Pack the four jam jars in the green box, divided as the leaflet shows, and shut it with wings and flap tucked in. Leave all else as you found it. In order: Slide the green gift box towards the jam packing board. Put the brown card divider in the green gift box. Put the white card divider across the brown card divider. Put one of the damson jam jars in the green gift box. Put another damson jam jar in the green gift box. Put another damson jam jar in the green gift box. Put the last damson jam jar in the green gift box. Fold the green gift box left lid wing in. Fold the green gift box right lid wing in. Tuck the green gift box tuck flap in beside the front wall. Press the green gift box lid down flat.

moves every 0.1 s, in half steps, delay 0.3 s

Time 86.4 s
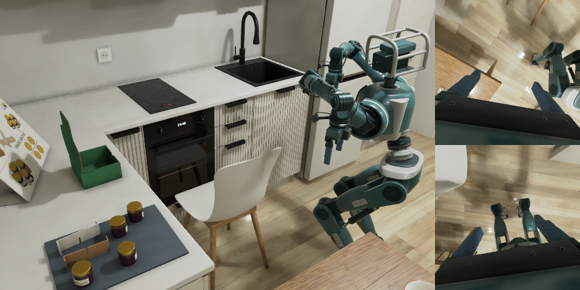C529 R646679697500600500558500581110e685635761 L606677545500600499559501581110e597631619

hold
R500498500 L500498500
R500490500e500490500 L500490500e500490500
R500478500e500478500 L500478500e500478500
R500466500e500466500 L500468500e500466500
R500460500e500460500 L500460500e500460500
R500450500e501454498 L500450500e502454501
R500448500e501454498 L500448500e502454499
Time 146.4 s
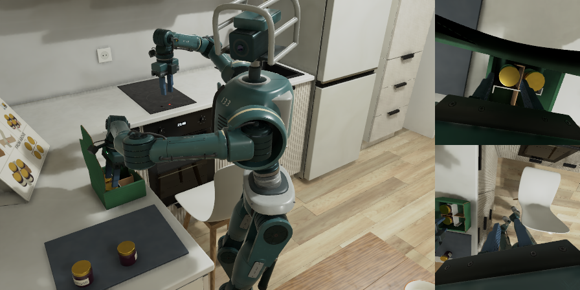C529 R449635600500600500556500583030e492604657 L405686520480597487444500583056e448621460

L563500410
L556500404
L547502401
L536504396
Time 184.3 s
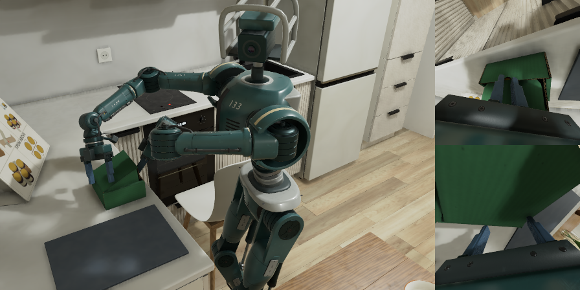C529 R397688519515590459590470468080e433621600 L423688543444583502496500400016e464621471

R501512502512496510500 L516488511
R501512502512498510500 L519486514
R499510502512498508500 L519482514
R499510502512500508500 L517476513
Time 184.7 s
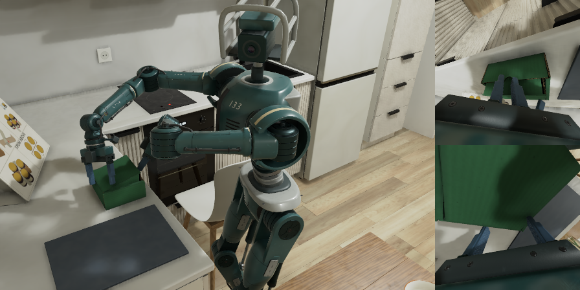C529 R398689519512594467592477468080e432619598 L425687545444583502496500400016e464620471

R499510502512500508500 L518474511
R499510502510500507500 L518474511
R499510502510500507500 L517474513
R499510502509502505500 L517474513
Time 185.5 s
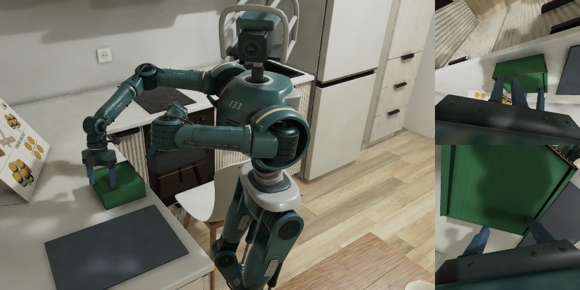C529 R398691519503598480594490467080e432615593 L433677550444583502496500400016e464616475

hold
hold
hold
hold
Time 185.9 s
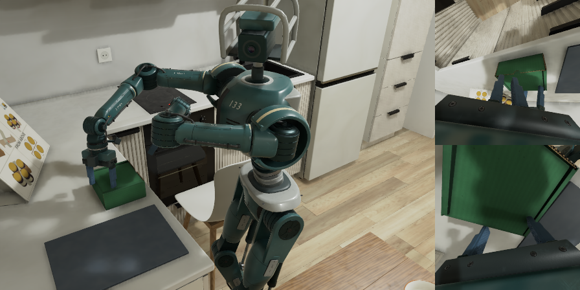C529 R398691519503598481594491466080e432615592 L435674551444583502496500400016e464614476

R494486500503500503510 L505492497500500500540
R488462505e502474499 L512482495500500500540
R479438521e506464516 L521472491500500500540e504474495
R477430543e511466536 L527468491500500500540e504474495
R475430559e514472547 L529466492500500500540
R476436564e516476548 L526468491500500500540
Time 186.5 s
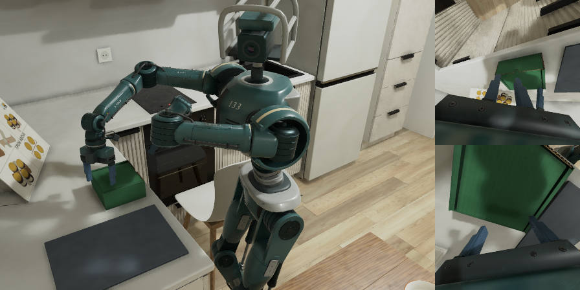C529 R396686520502599483594493466090e432613592 L437672550444583502496500400034e464613475

R480446557e514480539 L521472491500500500534
R486460542e511482526 L516480494
R492480523 L509490498
R495494509 L502498499
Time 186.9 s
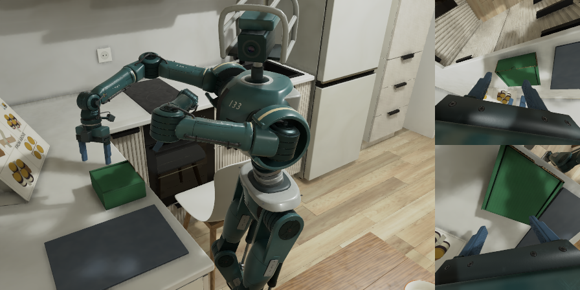C529 R391672532501598483594493466090e434607600 L443665549444582503496500400070e465608473

hold
hold
L500500500
hold
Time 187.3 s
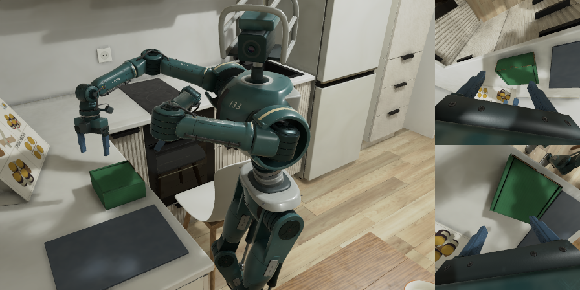C529 R389668536501599483594493466090e436604604 L444663548444583502496500400090e465606473

hold
hold
hold
hold
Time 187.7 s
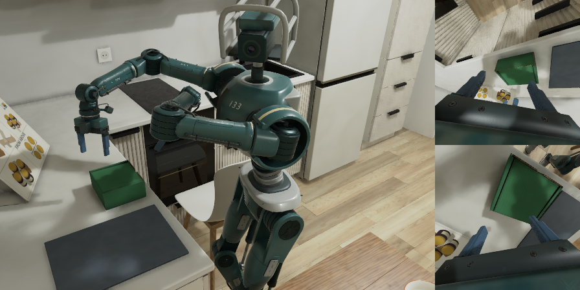C529 R389668536501599483594493466090e436604604 L444663548444583502496500400090e465606473

hold
hold
hold
hold
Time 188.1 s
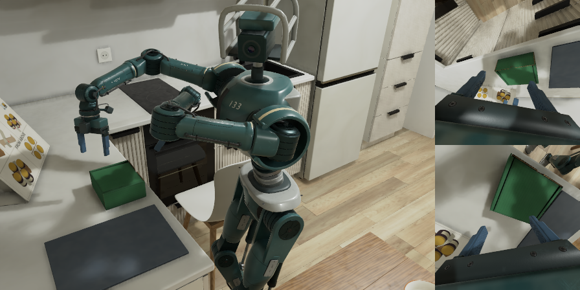C529 R389668536501599483594493466090e436604604 L444663548444583502496500400090e465606473

done
